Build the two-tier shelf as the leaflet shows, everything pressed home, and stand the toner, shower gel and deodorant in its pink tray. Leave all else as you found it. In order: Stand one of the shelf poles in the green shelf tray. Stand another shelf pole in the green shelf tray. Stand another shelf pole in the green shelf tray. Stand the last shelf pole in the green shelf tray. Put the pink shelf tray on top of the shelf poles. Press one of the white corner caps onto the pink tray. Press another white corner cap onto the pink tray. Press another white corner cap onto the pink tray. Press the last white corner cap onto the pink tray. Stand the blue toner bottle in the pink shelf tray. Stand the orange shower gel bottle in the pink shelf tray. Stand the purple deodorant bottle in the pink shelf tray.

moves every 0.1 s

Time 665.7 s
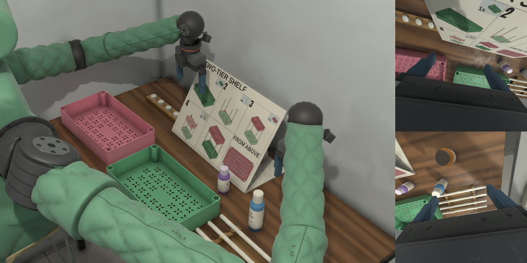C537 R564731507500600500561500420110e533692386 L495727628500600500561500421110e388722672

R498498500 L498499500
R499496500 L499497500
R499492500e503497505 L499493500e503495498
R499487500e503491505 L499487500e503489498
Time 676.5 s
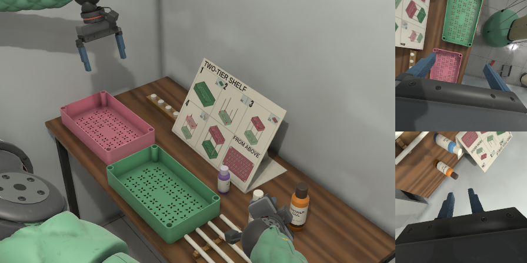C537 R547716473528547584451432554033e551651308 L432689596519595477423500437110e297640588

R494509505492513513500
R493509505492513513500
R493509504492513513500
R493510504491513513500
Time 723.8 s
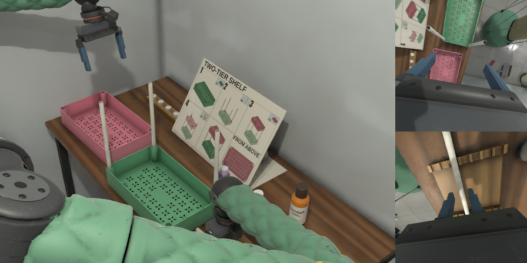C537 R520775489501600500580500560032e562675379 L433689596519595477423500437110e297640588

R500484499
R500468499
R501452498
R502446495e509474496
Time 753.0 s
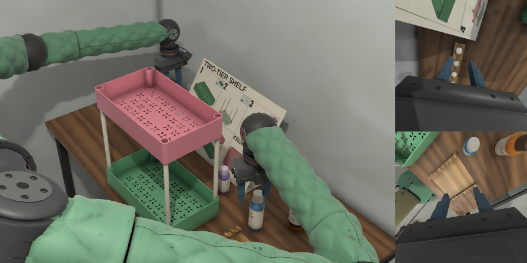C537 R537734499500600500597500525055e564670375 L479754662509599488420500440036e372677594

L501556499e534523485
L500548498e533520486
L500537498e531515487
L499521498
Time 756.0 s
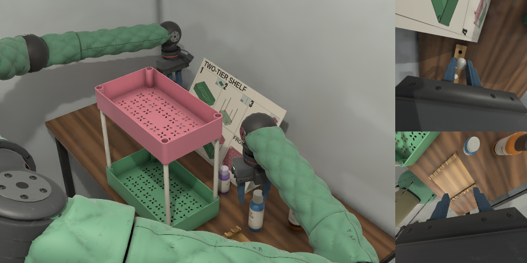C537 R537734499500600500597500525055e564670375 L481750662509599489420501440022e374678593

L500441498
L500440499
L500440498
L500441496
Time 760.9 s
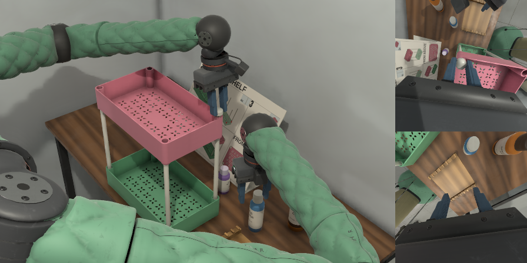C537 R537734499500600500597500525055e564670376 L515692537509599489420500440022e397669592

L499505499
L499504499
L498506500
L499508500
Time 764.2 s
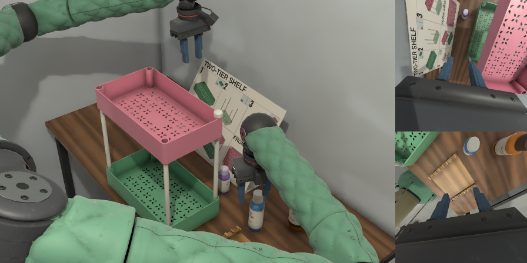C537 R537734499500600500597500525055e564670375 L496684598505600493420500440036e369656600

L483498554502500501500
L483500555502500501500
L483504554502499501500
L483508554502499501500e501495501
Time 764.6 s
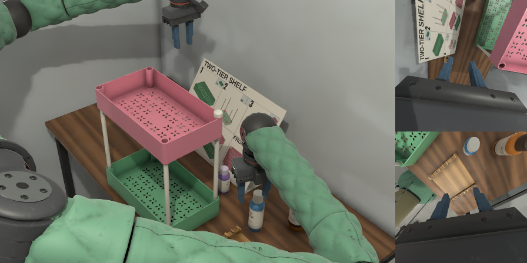C537 R537734499500600500597500525055e564670375 L489685621504600495420500440036e364654601

L483512552502500501500
L483517551503500501500
L484524549
L486530546502500501500
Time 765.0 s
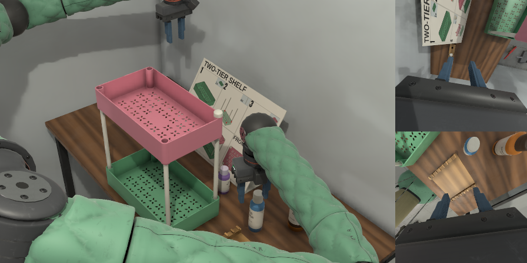C537 R537734499500600500597500525055e564670375 L482693643502600497420500440036e362653601

L487535542502500501500
L489540537
L489545533502500501500
L491548526e520516495
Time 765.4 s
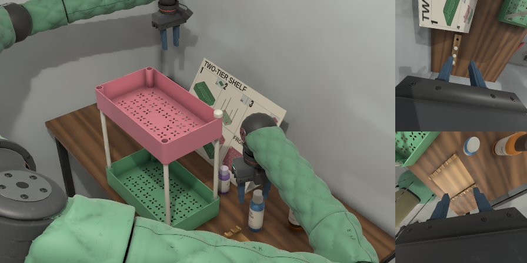C537 R537734499500600500597500525055e564670375 L477710660501600498420499440036e364658600

L493550522e522515495
L495552518
L495556514502500500500
L496556510
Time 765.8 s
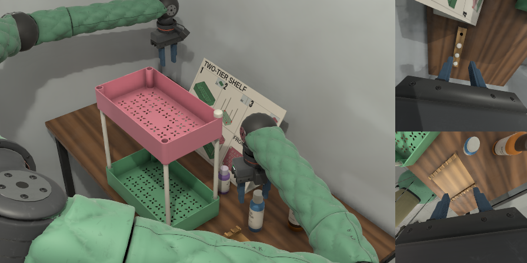C537 R537734499500600500597500525055e564670375 L474732669500600499420500440036e368664598

L498556507
L499557505
L499559502
L499556501e537523486
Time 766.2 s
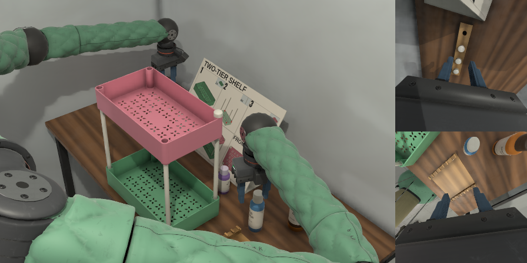C537 R537734499500600500597500525055e564670375 L473756673500600499420500440036e375674595

L500551499e538520486
L500540498
L499527497
L500511497
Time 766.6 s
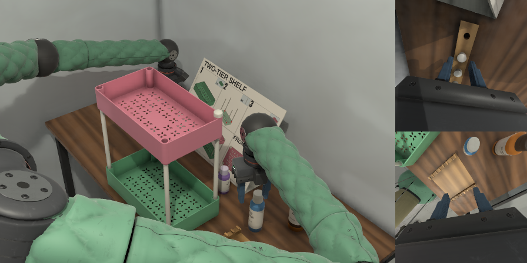C537 R537734499500600500597500525055e564670375 L473774673500600500420500440036e382681591

hold
L500497498
hold
hold
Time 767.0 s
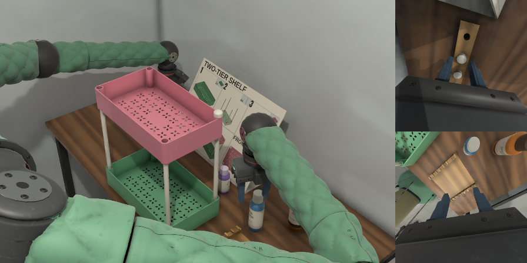C537 R537734499500600500597500525055e564670375 L473775673500600500420500440036e382681591

L500505498
L499511498
L499513497
L498510498
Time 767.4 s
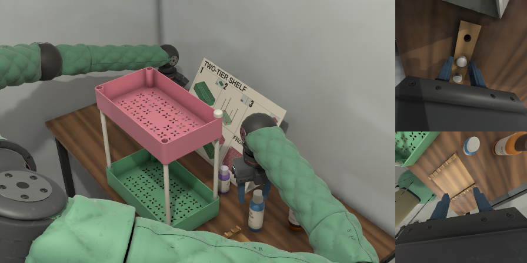C537 R537734499500600500597500525055e564670375 L473779673500600500420500440036e384683589

L499505498
L499500498
hold
hold
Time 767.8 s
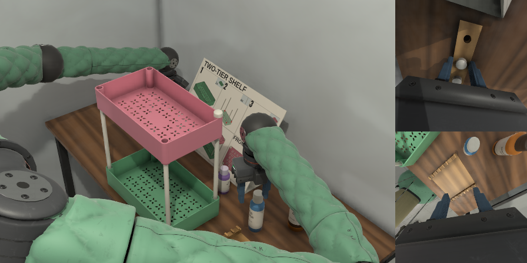C537 R537734499500600500597500525055e564670375 L473781672500600500420500440036e385684589

hold
L499498498500500500464
hold
hold
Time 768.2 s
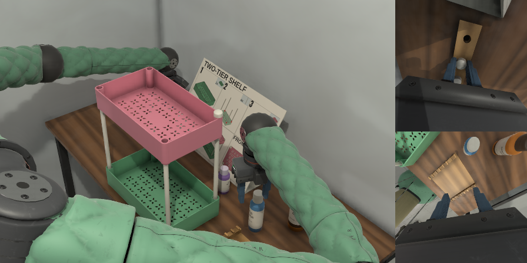C537 R537734499500600500597500525055e564670375 L473781672500600500420500440023e385684589

hold
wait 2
L500483499
L500467499
L499450499
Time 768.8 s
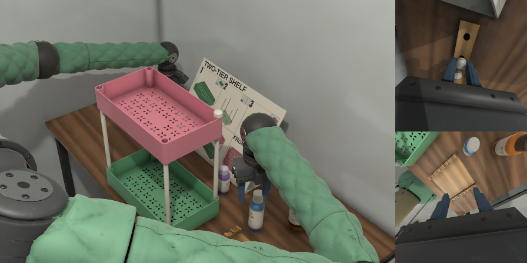C537 R537734499500600500597500525055e564670375 L473773673500600500420500440023e382681590

L499443498
L499438499e497477510
L500437499e499475509
L500438498e501477508
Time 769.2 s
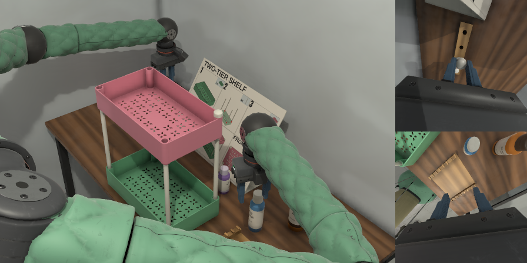C537 R537734499500600500597500525055e564670375 L473749673501600500420501440023e373672596

L500439498e503478507
L500440498e505480506
L500438498
L500439494
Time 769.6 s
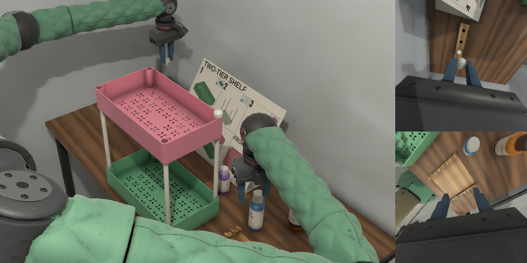C537 R537734499500600500597500525055e564670375 L473725672501600500420501440023e368662599

L500440489
L500444480
L501446473e499484504
L502451465e497486503
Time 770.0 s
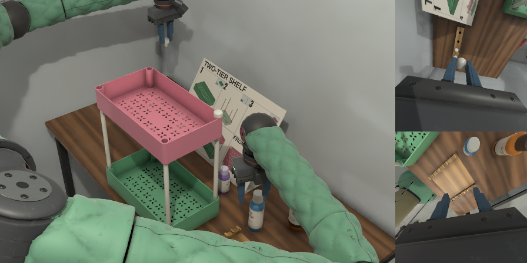C537 R537734499500600500597500525055e564670375 L473702664500600500420501440023e362655601

L502457458
L502464452
L502469448
L502474444
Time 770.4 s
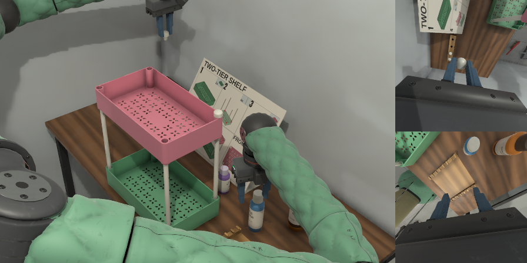C537 R537734499500600500597500525055e564670375 L474688645501600501420501440023e355651602

L502480444
L503484442e502500500
L503487439
L503489438
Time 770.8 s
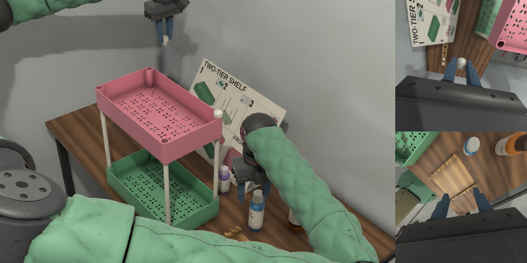C537 R537734499500600500597500525055e564670375 L475682621501600501420501440023e352650602

L502492439
L503494439
L503496438
L503498438
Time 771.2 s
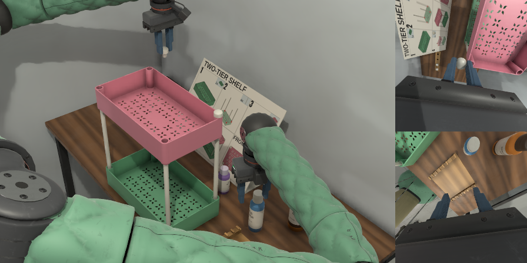C537 R537734499500600500597500525055e564670375 L476680600501600501420501440023e352652601

L503499438e516505500
L503499438e521506499
L503499439e522499500
L503499439e523493501
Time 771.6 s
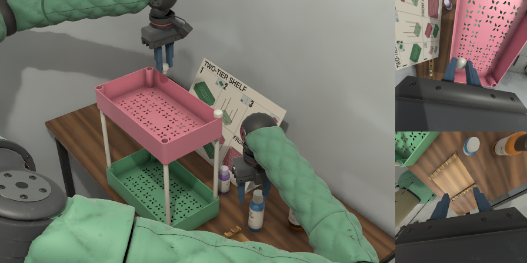C537 R537734499500600500597500525055e564670376 L477680573500600501420501440023e357653601

L502499438e526497500
L502499437e530506498
L503499439e531499499
L503499440e534491499
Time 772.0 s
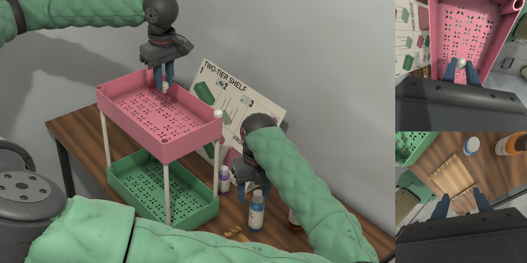C537 R537734499500600500597500525055e564670376 L479680548501600501420501440023e366651602

L503498440e536494498
L502498440
L502499439e543497494
L502501440e543490494
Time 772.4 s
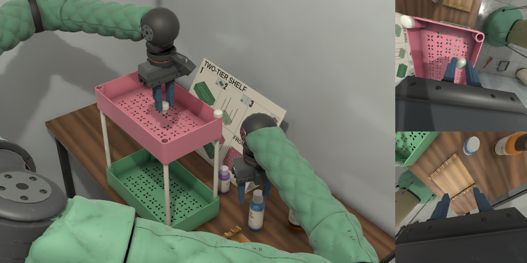C537 R537734499500600500597500525055e564670376 L480680524501600501420501440023e381649600

L502504445500500501500e543494492
L501512460e531506492
L500519478
L499514493
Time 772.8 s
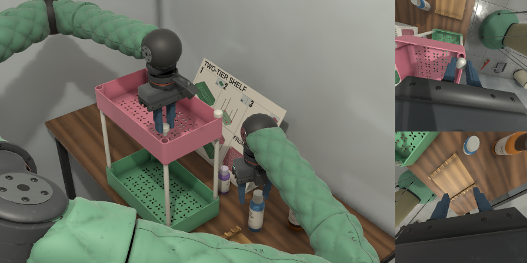C537 R537734499500600500597500525055e564670376 L481686510499600501420500440023e393649598

L498505499
hold
hold
hold
hold
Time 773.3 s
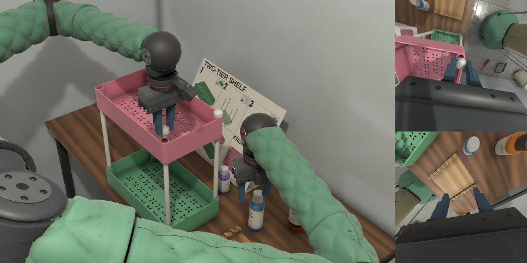C537 R537734499500600500597500525055e564670376 L480687510500600500420500440023e393650598

hold
L499499500
hold
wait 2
L499500499
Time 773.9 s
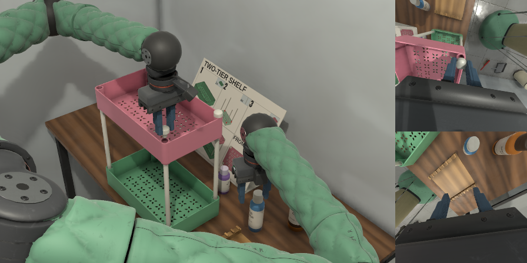C537 R537734499500600500597500525055e564670376 L480687510500600500420500440023e393650598

L498502499
L498503500
L499504500
L499504500
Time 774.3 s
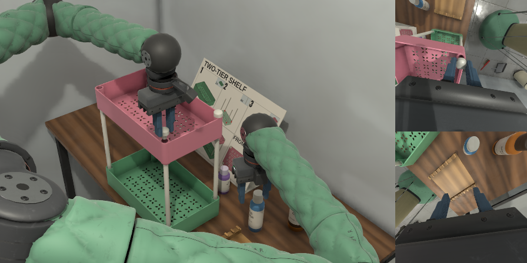C537 R537734499500600500597500525055e564670376 L480688510500600500420500440023e393651598

L499504499
L499504499
L499505499
L499505499
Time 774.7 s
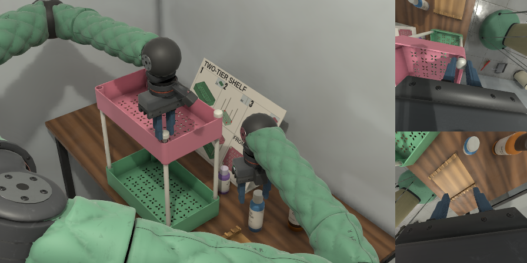C537 R537734499500600500597500525055e564670376 L480691510500600500420500440023e392652597

L499505499
L499505499
L499505500
L499505500
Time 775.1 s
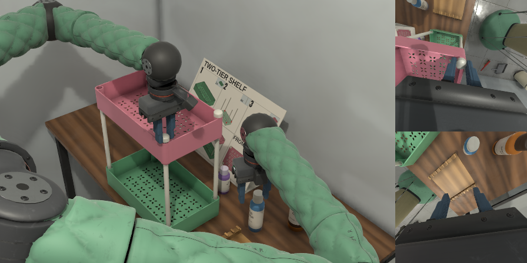C537 R537734499500600500597500525055e564670376 L480693510500600500420500440023e392653597

L499504499
L498506499
L498508499
L499499500500500500500
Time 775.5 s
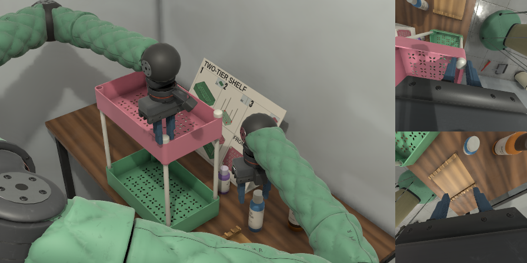C537 R537734499500600500597500525055e564670376 L480694510500600500420500440023e392654597

hold
hold
hold
hold
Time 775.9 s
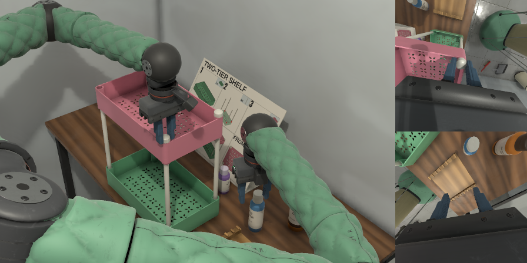C537 R537734499500600500597500525055e564670376 L481694510500600500420500440023e392654597

hold
hold
hold
L499499499500500500518
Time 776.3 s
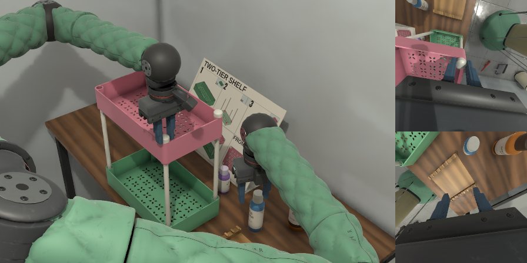C537 R537734499500600500597500525055e564670376 L480694510500600500420500440023e392654597

hold
hold
hold
L498496500500500500496
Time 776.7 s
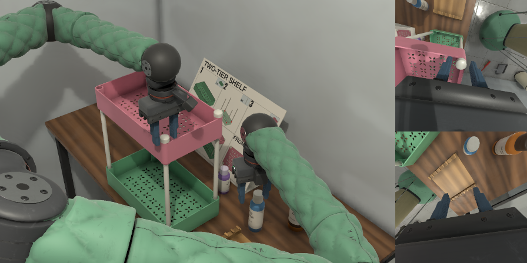C537 R537734499500600500597500525055e564670376 L480694510500600500420500440041e392654597

L498486503500499500500
L498476510500498500500
L497478527500494499500
L495485544500491499500
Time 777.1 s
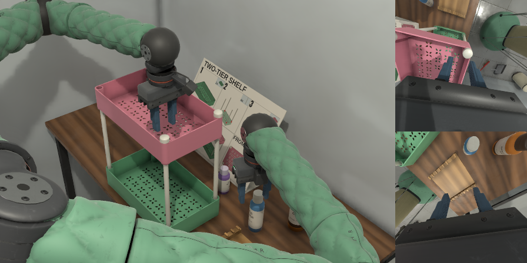C537 R537734499500600500597500525055e564670376 L480687518501600500424501435037e388650599

L494493554499489499500
L494496557499489498500
L494498558500489498500
L494498556500489499500e463494504
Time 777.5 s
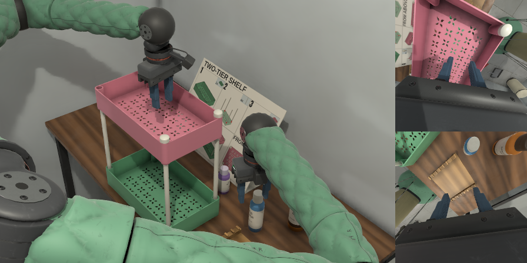C537 R537734499500600500597500525055e564670376 L477685542503600499435501424037e369648602

L495497556500488499500
L495497555500488498500
L494497556500488498500
L494497556500489499500
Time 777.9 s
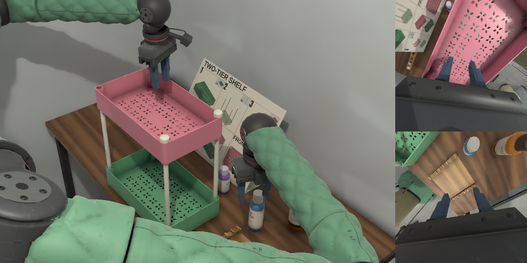C537 R537734499500600500597500525055e564670376 L475685565505600499449501414037e354645603

L495497555500489499500
L496497555500489498500e486497499
L495497555500488498500e489496499
L495496556501488498500e490495500
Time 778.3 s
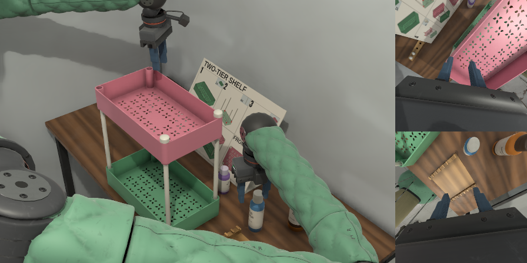C537 R537734499500600500597500525055e564669376 L473684589507600499463501407037e345643602

L495497555501489499500
L495498554500489499500
L495499555500488498500
L494503556500488498500
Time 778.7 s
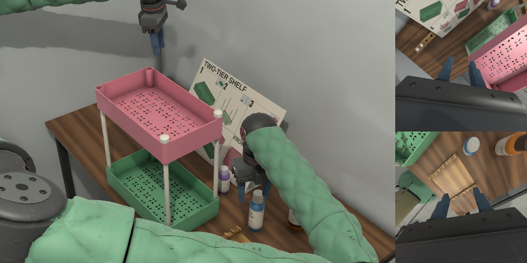C537 R537734499500600500597500525055e564670376 L471684612509600500479502402037e340642602

L495505556500489498500
L495508555500489499500e510502501
L495511554501489499500
L496514552501489498500
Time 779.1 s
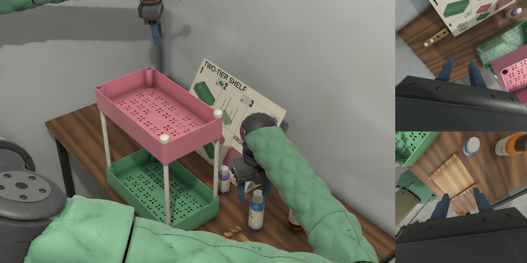C537 R537734499500600500597500525055e564670375 L469689636511599501495501400037e340642602

L495519552501489498500
L496522550500490498500
L496527547500490499500
L497532543501491499500
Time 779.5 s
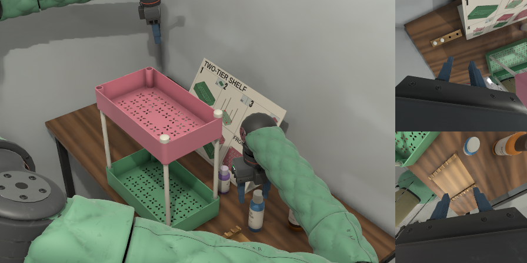C537 R537734499500600500597500525055e564670375 L467698654512599501507500400037e344646602

L497537541501491499500e526514500
L497540536501492499500e526515499
L497544531501493499500e529518499
L497547527501494499500e530522498
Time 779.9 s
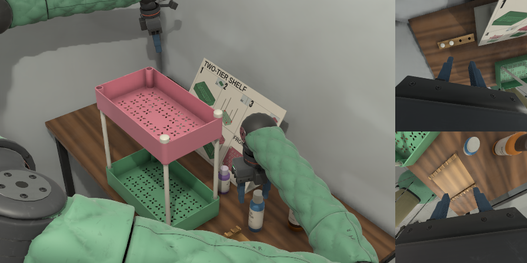C537 R537734499500600500597500525055e564670375 L465717672513599503520500402037e350651601

L499549523501495499500e531524496
L499551519501496499500e532526495
L499554514501497500500e534526494
L499555511501498500500e535526493
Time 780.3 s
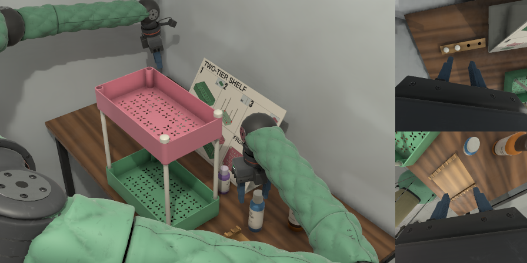C537 R537734499500600500597500525055e564670375 L465739681514599503525500403037e358660600

L500555507501498499500e536528492
L501556504e538530490
L500555501e538530489
L500554499
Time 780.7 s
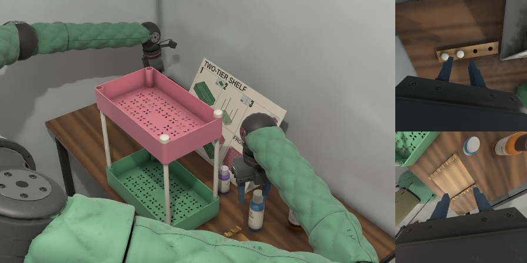C537 R537734499500600500597500525055e564670375 L465763683515599504527500404037e367669597

L500545498
L500531497
L500516498
hold
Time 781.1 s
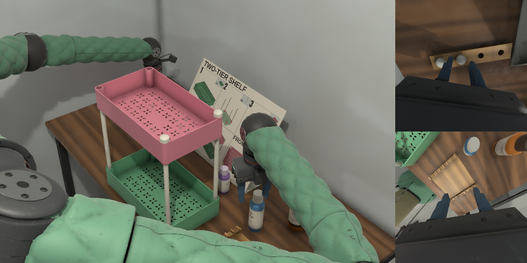C537 R537734499500600500597500525055e564670375 L465775683515599504527500404037e373677594

hold
hold
hold
hold
L501497498
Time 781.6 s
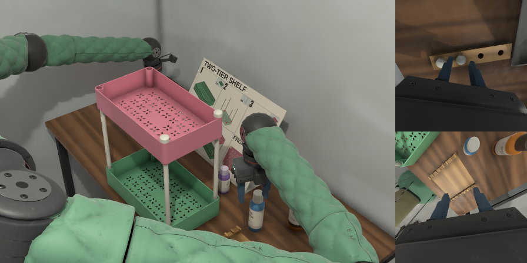C537 R537734499500600500597500525055e564670375 L465775683515599504527500404037e373677594

hold
hold
L499497498
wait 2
L500504498
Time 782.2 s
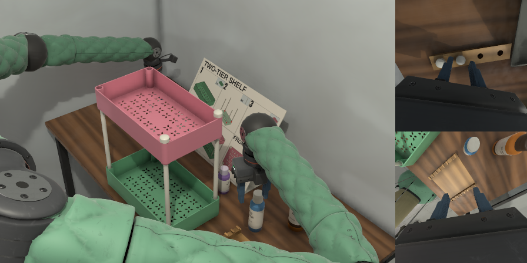C537 R537734499500600500597500525055e564670375 L465775683515599504527500404037e373677594

L500511498
L500513498
L499510498
L499505498
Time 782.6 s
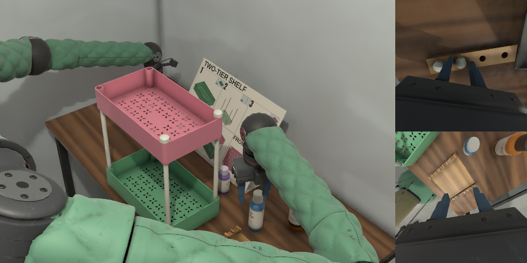C537 R537734499500600500597500525055e564670375 L465780683515599504527500404037e376679592

hold
hold
L499496498500499500464
hold
